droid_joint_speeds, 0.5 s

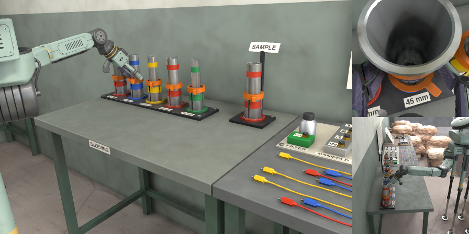R joints -68 92 83 66 78 59 -160, 903 325 104, 63 -17 -76, -27 -96 0, 82. Torso joints 618. Base. Camera -59 -757 412, 71 62 -34, 65 -76 -5

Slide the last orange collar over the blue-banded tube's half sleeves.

[-0.40, 0.09, -0.16, 0.41, -0.07, 0.16, -0.08, 0.31, 0.001, 0.000, 0.000, 0.000]
